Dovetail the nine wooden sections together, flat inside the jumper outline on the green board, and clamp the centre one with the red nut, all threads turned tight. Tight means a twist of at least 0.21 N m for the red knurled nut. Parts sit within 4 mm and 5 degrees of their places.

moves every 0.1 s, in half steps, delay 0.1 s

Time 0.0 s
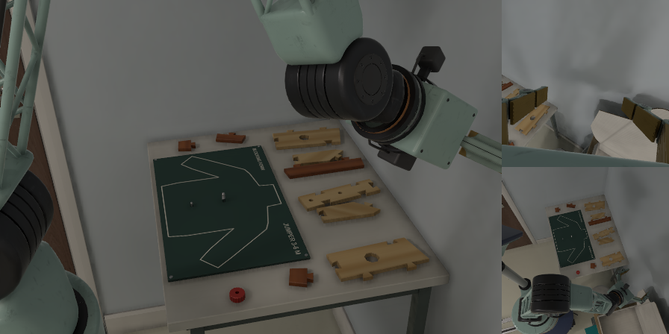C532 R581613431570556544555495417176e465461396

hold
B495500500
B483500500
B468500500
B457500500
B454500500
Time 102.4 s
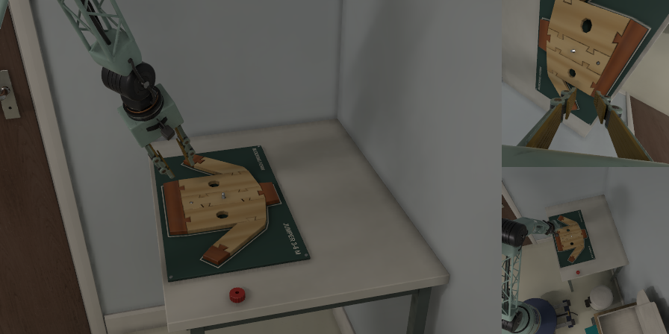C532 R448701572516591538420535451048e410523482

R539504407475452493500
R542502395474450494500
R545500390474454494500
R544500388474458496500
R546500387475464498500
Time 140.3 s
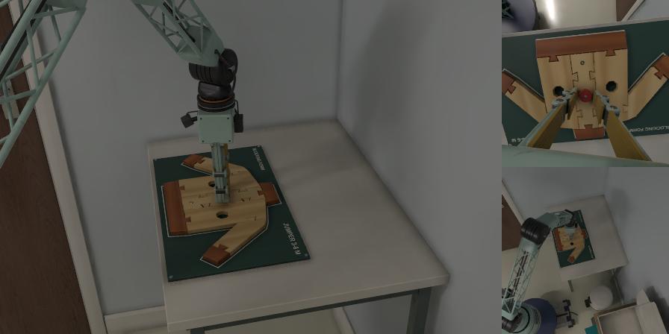C532 R475714566500600500496500600042e432545495

R502500499500422500500
R502500499500422500500
R500500500500422500500
R498500501500422500500
R500500500500420500500
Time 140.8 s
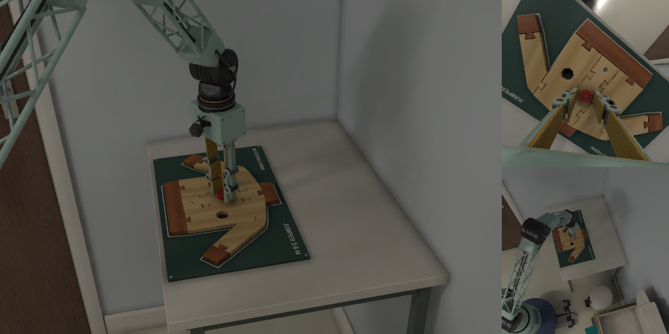C532 R475714565500600500429500570042e432545495

R500500500500422500500
R500500500500422500500
R500500500500422500500
R500500500500422500500
R500500500500422500500
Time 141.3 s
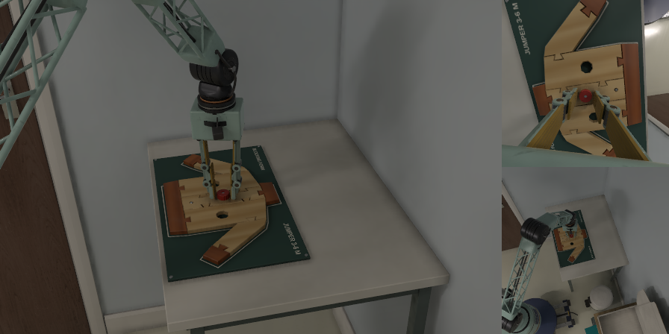C532 R475714565500600500400500502042e432545495

R500500500500422500500
R500500500500422500500
R500500500500422500500
R500500500499422498500
R500500500499422498500
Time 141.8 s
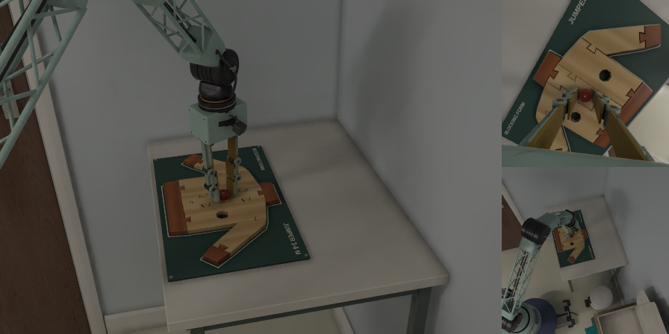C532 R475714565500600500431500428042e432545495

R500500500500422500500
R500500500500422500500
R500500500500420500500
R500500500500422500500
R500500500500422500500
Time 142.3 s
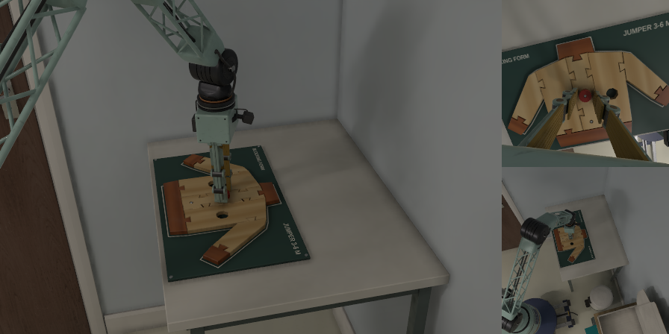C532 R475714566500600500492500400042e432545495

R500500500500422500500
R500500500500422500500
R500500500500434500500
R500500500500454500484
R500500500500474500500
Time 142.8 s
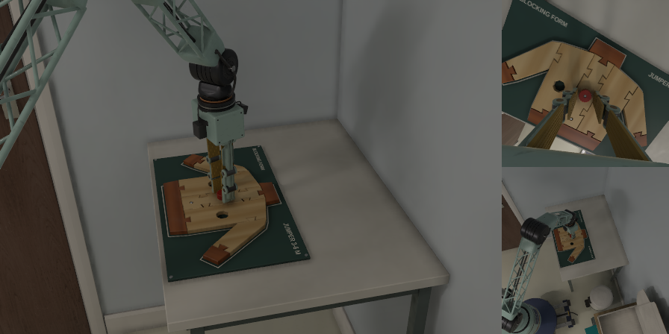C532 R475714566500600500557500418042e432545495

R500500500500488500500
R500500500500496500500
hold
R500500500500500500492
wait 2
R502500499500520500500
R502500499500554500500
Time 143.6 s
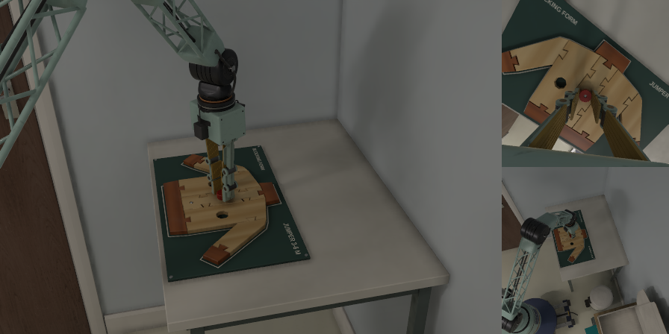C532 R475714566500600500564500423032e432545495

R500500500500574500500
R500500500500578500500
R500500500500578500500
R502500499500578500500
R502500499500578500500
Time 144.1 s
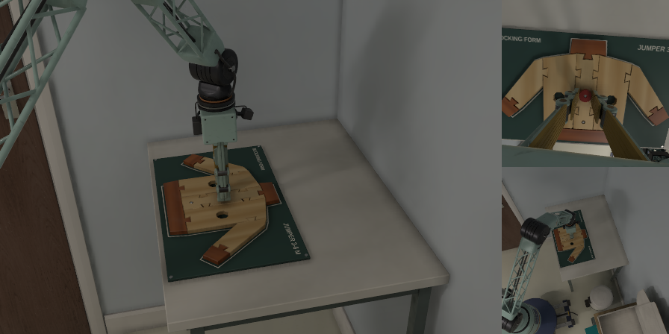C532 R475714566500600500498500400032e432545495

R502500499500580500500
R500500500500580500500
R500500500500578500500
R502500499500578500500
R502500499500578500500
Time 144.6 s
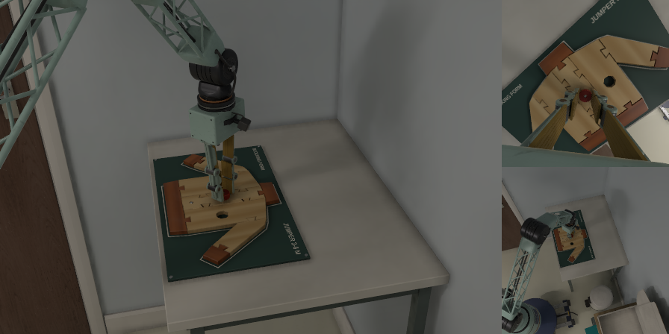C532 R475714566500600500430500429032e432545496

R502500499500578500500
R500500500500580500500
R500500500500580500500
R502500499500578500500
R502500499500578500500
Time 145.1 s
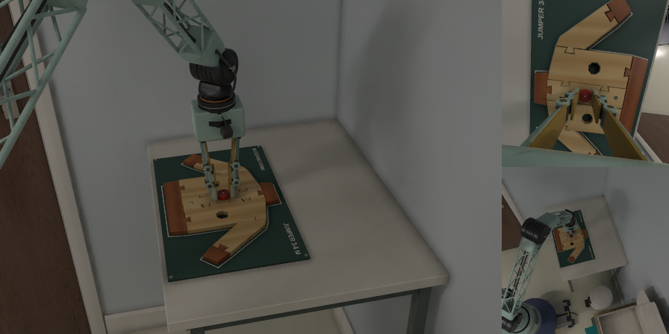C532 R475714566500600500400500496032e432545496

R502500499500578500500
R500500500500578500500
R500498500500580500500
R500498500500578500500
R502498499500578500500
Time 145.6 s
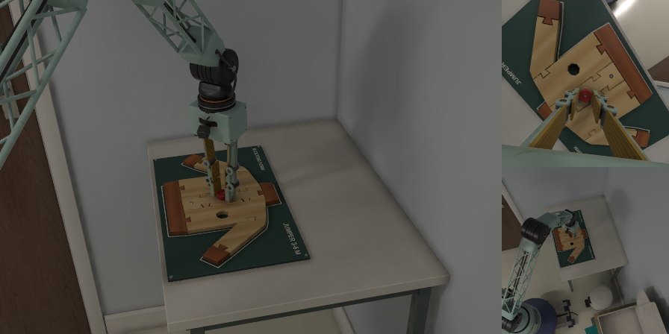C532 R475714566500600500425500566032e432545496

R502498499500578500500
R500498500500578500500
R500498500500578500500
R500498500500580500500
R502498499500566500500
